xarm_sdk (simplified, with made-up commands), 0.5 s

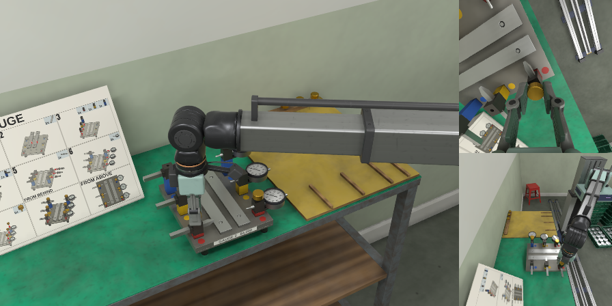R 798 -474 109, 0 0 -100, 45 90 0, 24. Base. Camera 1103 341 926, -35 -72 -60, -89 45 -3
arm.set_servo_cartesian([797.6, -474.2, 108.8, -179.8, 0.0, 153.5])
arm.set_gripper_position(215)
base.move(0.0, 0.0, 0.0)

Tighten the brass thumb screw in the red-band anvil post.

arm.set_servo_cartesian([797.6, -474.2, 107.9, -179.8, 0.1, 74.7])
arm.set_gripper_position(0)
base.move(0.1, 0.0, 0.0)
